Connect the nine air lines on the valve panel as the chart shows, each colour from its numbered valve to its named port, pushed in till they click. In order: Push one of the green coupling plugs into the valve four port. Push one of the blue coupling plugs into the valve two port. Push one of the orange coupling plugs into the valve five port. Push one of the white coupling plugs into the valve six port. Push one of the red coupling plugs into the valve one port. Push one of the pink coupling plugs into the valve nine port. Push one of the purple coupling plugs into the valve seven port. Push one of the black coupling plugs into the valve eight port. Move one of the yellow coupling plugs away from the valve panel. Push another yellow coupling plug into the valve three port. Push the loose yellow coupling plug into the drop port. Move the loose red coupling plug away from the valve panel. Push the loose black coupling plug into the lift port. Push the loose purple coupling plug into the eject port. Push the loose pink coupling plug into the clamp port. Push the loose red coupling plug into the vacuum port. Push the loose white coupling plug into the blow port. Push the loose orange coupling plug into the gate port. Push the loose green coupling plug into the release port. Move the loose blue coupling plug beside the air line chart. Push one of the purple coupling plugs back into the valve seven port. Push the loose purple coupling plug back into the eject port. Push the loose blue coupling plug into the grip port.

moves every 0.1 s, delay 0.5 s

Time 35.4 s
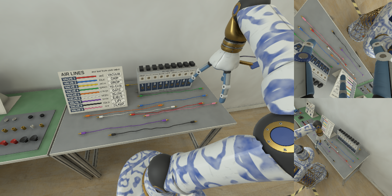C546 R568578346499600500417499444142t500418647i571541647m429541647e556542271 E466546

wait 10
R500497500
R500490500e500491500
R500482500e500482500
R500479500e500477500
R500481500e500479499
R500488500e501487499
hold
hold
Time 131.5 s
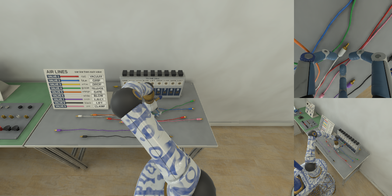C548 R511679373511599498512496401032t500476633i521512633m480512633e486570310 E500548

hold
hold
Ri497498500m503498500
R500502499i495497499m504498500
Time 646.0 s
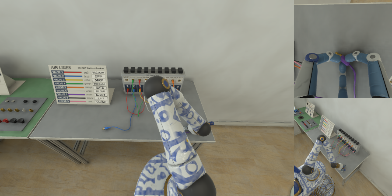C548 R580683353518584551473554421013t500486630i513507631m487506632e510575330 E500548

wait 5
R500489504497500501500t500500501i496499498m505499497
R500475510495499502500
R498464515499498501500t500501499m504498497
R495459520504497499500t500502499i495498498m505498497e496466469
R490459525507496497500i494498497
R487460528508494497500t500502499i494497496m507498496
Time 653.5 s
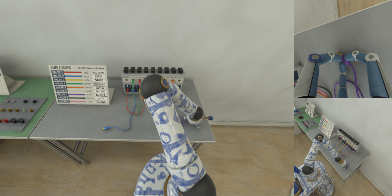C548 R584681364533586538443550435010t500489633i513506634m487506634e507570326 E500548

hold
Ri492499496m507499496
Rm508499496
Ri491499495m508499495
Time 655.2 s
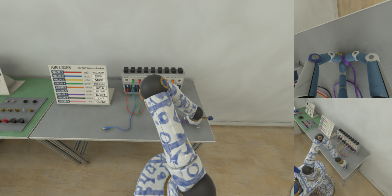C548 R584681365533586538443550435010t500488633i513506634m488506634e507570326 E500548

Ri501502499m499501500
R500496499i501501501m499501501
R499485499i502501502m498501502
R497477496i502501502m497500503
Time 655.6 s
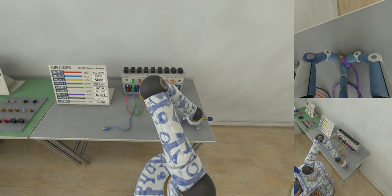C548 R584682365533586538443550435020t500479633i513510630m487511629e507571327 E500548

R493475492i503499503m497499503
R492481490m497498502
R494490494i502499502
Ri501499501
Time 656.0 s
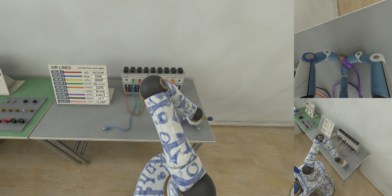C548 R584681364533586538443550435023t500479633i514512629m486512629e507571326 E500548

hold
hold
R501501499500493500500t500499500i501500500
R502503499501486500500
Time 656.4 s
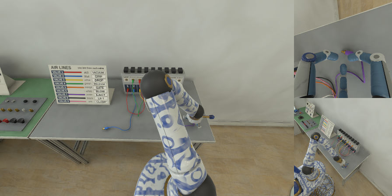C548 R582672361533586538443550435026t500478633i518511632m482511632e508560318 E500548

R503504499501483499500
R503503499502482499500
R502503499502481500500e506515516
R503504499502481500500
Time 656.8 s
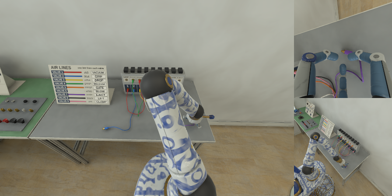C548 R581672361532587538444550434026t500478633i518511633m482510632e508559317 E500548

R503505499502481500500
R503505499502482500500
R502507500501482500500
R502511501501484500500
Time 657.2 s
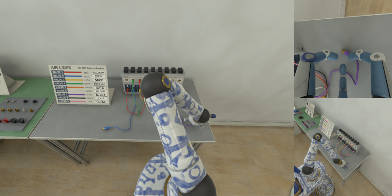C548 R582674361523585547462552423028t500478633i519511633m482510632e508565322 E500548

R502515502501490500500
R502517501
R500512501500499500500
hold
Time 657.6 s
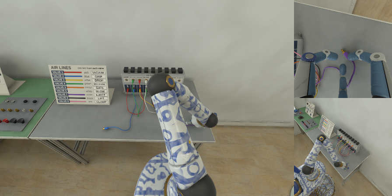C548 R583676361510584553485554417028t500478633i519511633m482510632e513570329 E500548

hold
hold
R500501499500497500500t500501500i499500500
R501502498500494501500
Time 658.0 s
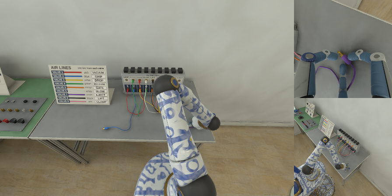C548 R583682362503584554495554416028t500478633i519511633m482510632e519577334 E500548

R501502498
hold
hold
Ri501501501
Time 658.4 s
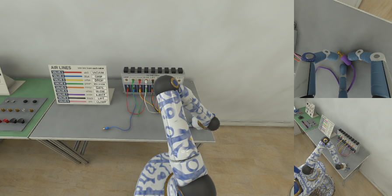C548 R583682362503584554496554416028t500478633i519511633m482510632e519578335 E500548

Rt500503500i498500501m502499501
Rt500505500i496498500m504498500
R501501500t500505500m504498500
R501502500t500504500i495498500m505498500
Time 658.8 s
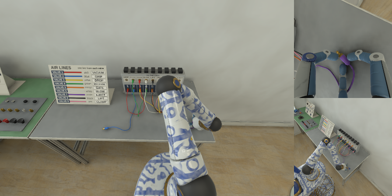C548 R583683361500584554500554416026t500479633i518510632m482510632e521578336 E500548

Rt500504500i496498500m504498500
Rt500499500i496498500m504498500
Rt500501499i497499498m503498498
Rt500504498i495498496m505497496
